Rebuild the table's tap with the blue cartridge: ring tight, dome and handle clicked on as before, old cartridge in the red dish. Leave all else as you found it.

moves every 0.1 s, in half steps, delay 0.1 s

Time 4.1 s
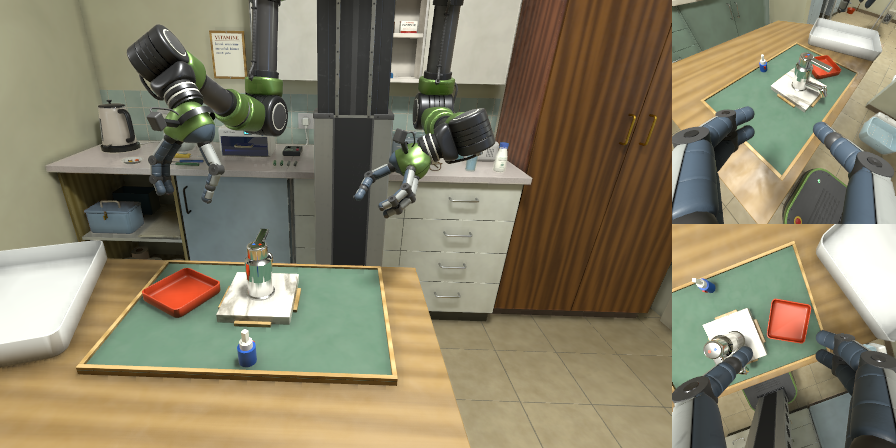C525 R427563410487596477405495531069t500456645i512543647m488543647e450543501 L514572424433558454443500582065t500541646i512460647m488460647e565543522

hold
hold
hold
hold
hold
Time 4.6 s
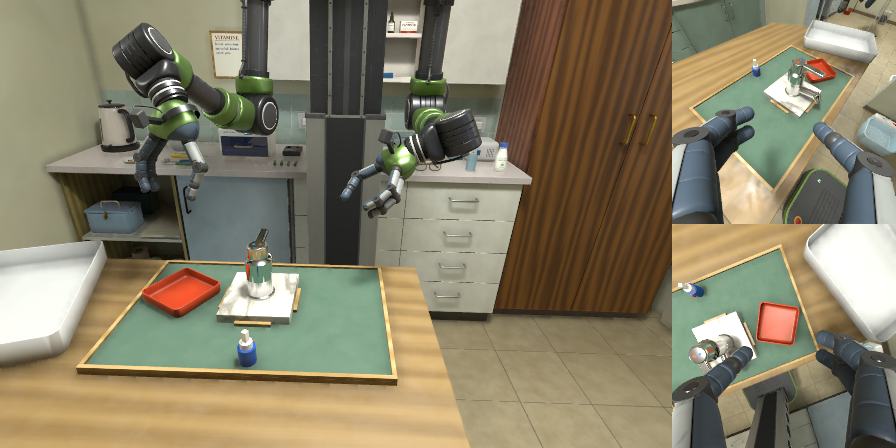C525 R423562411486596477405494532069t500456645i512543647m488543647e445543502 L510572424432557454444500583065t500541646i512460647m488460647e560543522

hold
hold
hold
hold
hold
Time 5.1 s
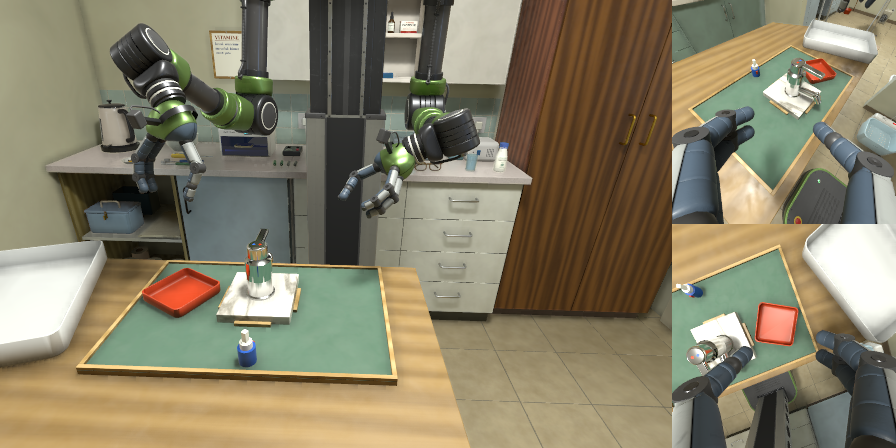C525 R421562411486596477405494532069t500456645i512543647m488543647e444543501 L508572424432557454444500583065t500541646i512460647m488460647e560543521

R517504493506496499500 L498508486502504502500t500493500i500507500m500507500
R534510483512492496500 L487520466505508503500t500488500i500512500m500512500
R567518472518486495500 L474536431509514505500t500488500i500512500m500512500
R598520467521480493500 L464546404513518506500t500488500i500512500m500512500
R627524471521478495500 L453550386516524510500t500488500i500512500m500512500
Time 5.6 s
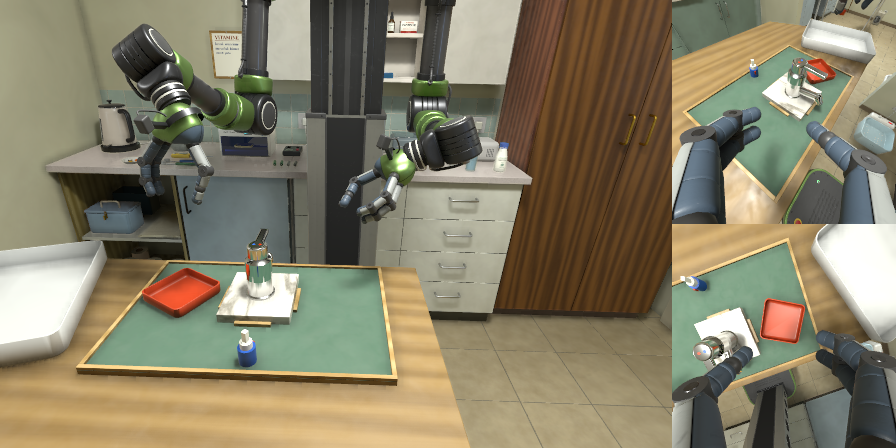C525 R427564409488598482404494528069t500456645i512543647m488543647e444543498 L507575419429557458448497585046t500532646i512469647m488469647e560544514

R644528477521476495500 L441548389516526512500t500488500i500512500m500512500
R641540485518476495500 L425558432506516511500t500497499i500502499m500502499
R624548490516478496500 L413570489497500507500t500486495i500511497m500511497
R590552493514482498500 L405574544486482502500t500498500i500502500m500502500
R556546496510488499500 L408564574479470497500t500487496i500510498m500510498
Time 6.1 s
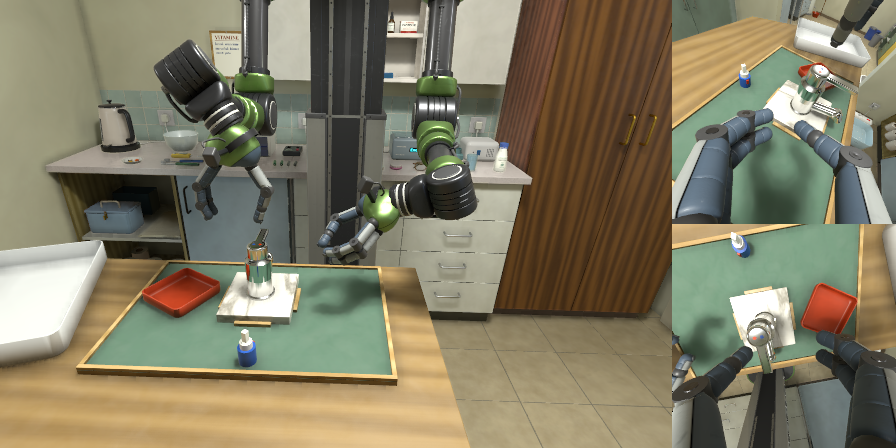C525 R455571403493600496401494510069t500456645i512543647m488543647e447541490 L493587401420554473460487591021t500519644i512481646m488481646e556541484

R528528498506492499500 L425544578477466497500t500502502i500500501m500500501
L447526564481470497500t500496499i500504499m500504499
R504504499 L472510541488480500500t500488495i500511496m500511496
Lt500504502i500499501m500499501
L499500506498496500500i500496502m500496502
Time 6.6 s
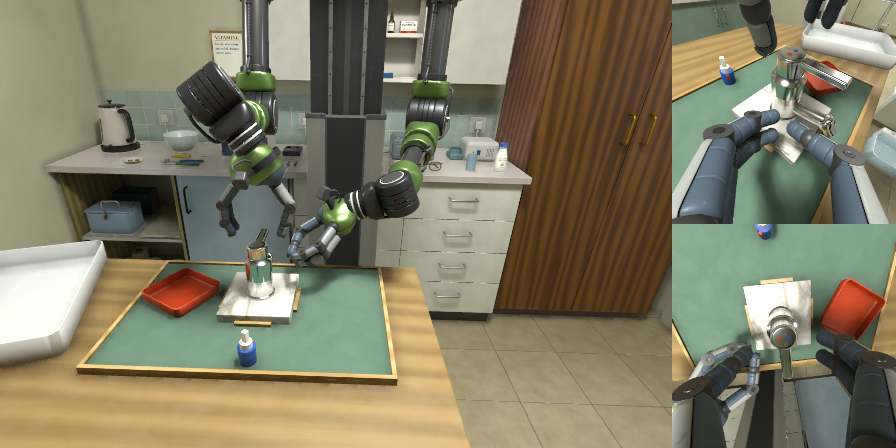C525 R462577403494600500400494504069t500456645i512543647m488543647e449541487 L478597413429550451443500582003t500509643i512489645m488489645e558544503

hold
hold
hold
hold
R501498504 L501498504
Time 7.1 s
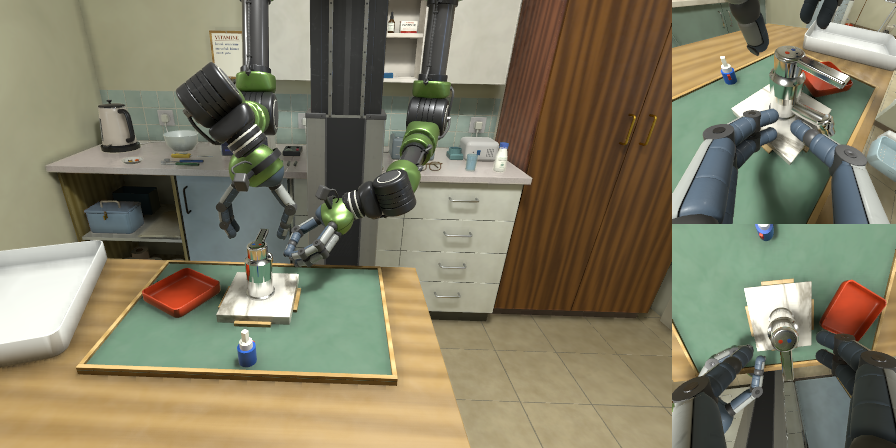C525 R462578402494600500400494504069t500456645i512543647m488543647e449541487 L477597413430550449441500581013t500516646i512486646m488486646e558544504

R501496504 L501498506
hold
L501498504
hold
hold
R498512502t500505500i500495500m500495500 L491510495t500499500
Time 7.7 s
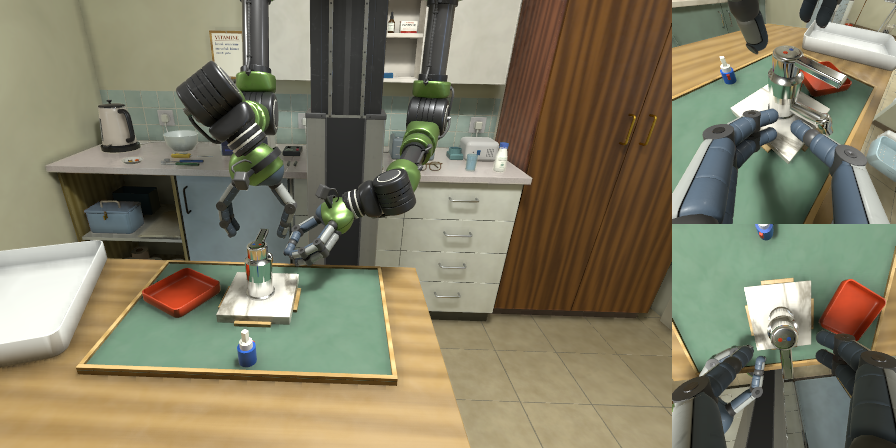C525 R462577403494600500400494504069t500456645i512543647m488543647e449541487 L477597414430550449441500581013t500516646i512485646m488485646e558544505

R498526500 L482522487t500491497i500506498m500506498
R498536500t500505500i500495500m500495500 L471538480t500496500i500503500m500503500
R500536500t500505500i500495500m500495500 L468546476t500492497i500506498m500506498
R500532502t500505500i500495500m500495500 L473544482t500484492i500513495m500513495
R500528502t500505500i500495500m500495500 L484538488t500499500i500501500m500501500
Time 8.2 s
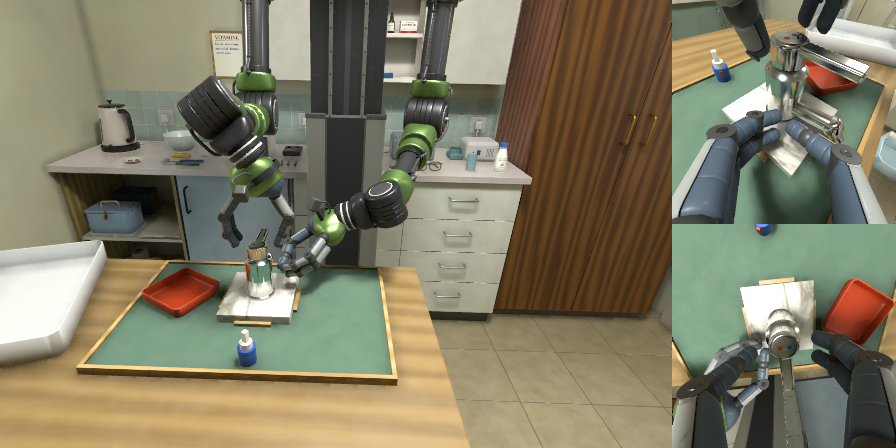C525 R462583402494600500400494504057t500463645i512537647m488537647e449541488 L473603410430550449442500581002t500509644i512490645m488490645e556543499

Rt500505500i500495500m500495500 L493528497t500493497i500505498m500505498
R501508504t500505500i500495500m500495500 L498520500t500508504i500496503m500496503
Rt500505500i500495500m500495500 L500512502t500502501i500499501m500499501
Rt500505500i500495500m500495500 Lt500502501i500500501m500499501
Rt500505500i500495500m500495500 Lt500504502i500498501m500495503
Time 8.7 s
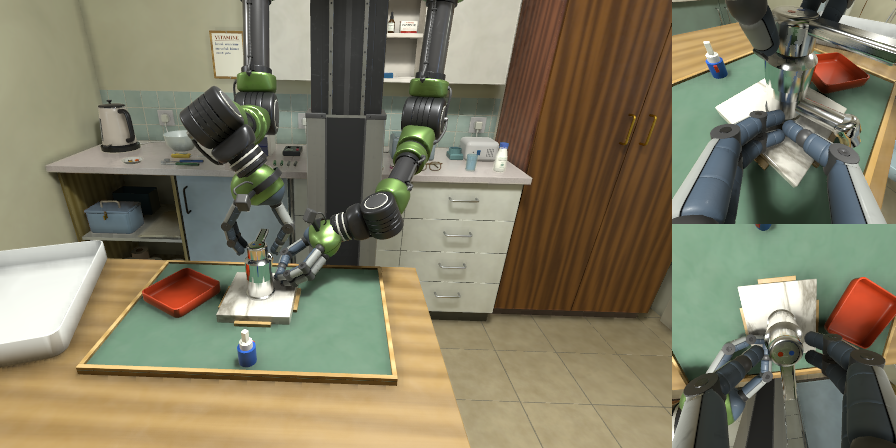C525 R462586403494600500400494504043t500470645i512530647m488530647e449541489 L471607409429549449441500581000t500507643i512492645m488494644e553543494

Rt500505500i500495500m500495500 Lm500494504
Rt500505500i500495500m500495500 Lm500493505
R500498500t500505500i500495500m500495500 Lm500492506
Rt500499500i500499500m500495500 Lm500491505
Rt500501500m500499500 Lm500490505
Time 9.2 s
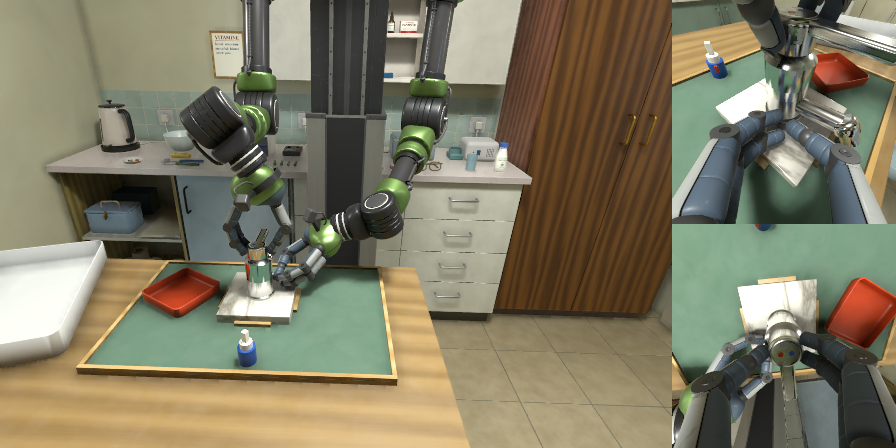C525 R462586402494600500400494504032t500475646i512525647m488524647e449541489 L471607409430549449441501581001t500511645i512491646m488495644e553543494

R500494500t500513496i500489497m500491497 Lm500489505
R500488500t500525490i500480493m500482493 Lm500488505
R500480500i500480493m500482493 Lm500487506
R498472498t500526488i500478492m500480492 Lm500486506
R493452493t500528486i500475490m500478491 Lm500485506
R483448480t500529486i500474490m500477491 Lm500484506
